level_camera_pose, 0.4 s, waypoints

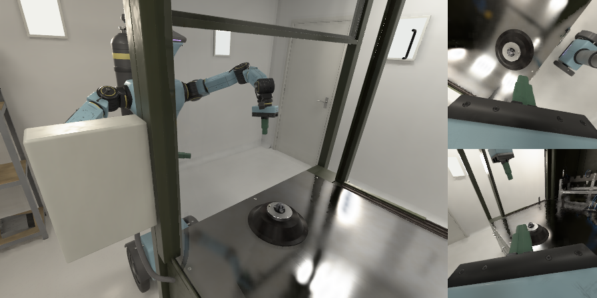R -145 466 927, 99 8 6, 7 -6 -100, 0. L 210 354 992, 9 99 -13, -83 15 53, 0. Camera 841, 2 42 91, 100 -4 0
R464616482599508506507494400000 L552589498509599487417515553000

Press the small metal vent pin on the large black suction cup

R500619471595520475471519406000 L565600489511599487404514523000
